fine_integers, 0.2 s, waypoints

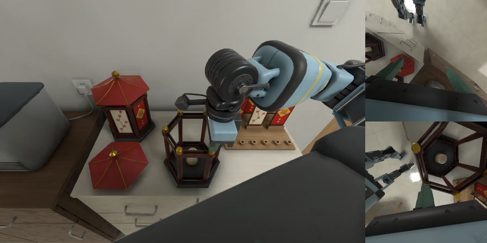R 307 -201 228, 0 1 -100, 92 -38 0, 0. L 269 227 370, 0 0 -100, 0 100 0, 110. Base. Head -23 46. Camera 107 -30 579, 65 -27 -71, -39 -92 0
30698,-20141,22828,-26101,-17399,-36,0,26863,22689,37040,29,-31379,-21,11000,0,0,0,-3962,7977

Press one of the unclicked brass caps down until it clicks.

32648,-20986,24640,-26089,-17388,8,0,26961,22617,37178,28,-31395,-33,11000,-7,-8,0,-3940,7974
